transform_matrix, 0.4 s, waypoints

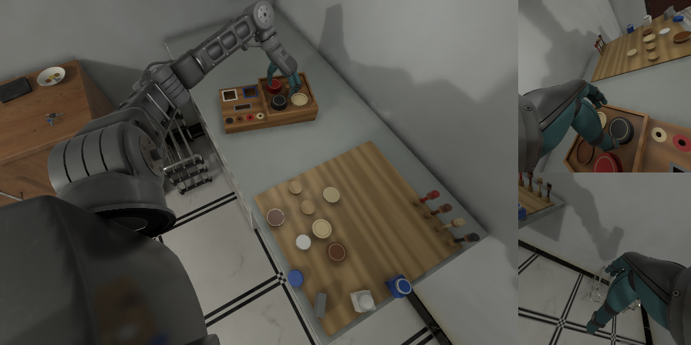R 367 -465 928, 0 0 -100, 100 0 0, 96, tips 15 -12 123, 21 106 124, 4 106 125, -13 107 122. L 445 625 908, 0 0 -100, -64 77 1, 72, tips 15 -4 124, 24 -90 125, 6 -90 125, -10 -40 66. Base. Head 72 64. Camera 179 59 1502, 14 42 -90, 95 -31 0
right matrix: -0.001 1.000 0.000 0.367 1.000 0.001 0.000 -0.465 0.000 0.000 -1.000 0.928; gripper: 0.096; thumb: 0.015 -0.012 0.123; index: 0.021 0.106 0.124; middle: 0.004 0.106 0.125; ring: -0.013 0.107 0.122
left matrix: -0.767 -0.641 -0.003 0.445 -0.641 0.767 0.005 0.625 -0.001 0.006 -1.000 0.908; gripper: 0.072; thumb: 0.015 -0.004 0.124; index: 0.024 -0.090 0.125; middle: 0.006 -0.090 0.125; ring: -0.010 -0.040 0.066
base: 0.000 0.000 0.000
head: 1.255 1.117

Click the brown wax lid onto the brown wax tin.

left matrix: -0.767 -0.641 -0.003 0.445 -0.641 0.767 0.003 0.625 0.000 0.005 -1.000 0.912; gripper: 0.071; index: 0.023 -0.090 0.125; ring: -0.010 -0.040 0.065
base: -0.001 0.000 0.000
head: 1.253 1.117
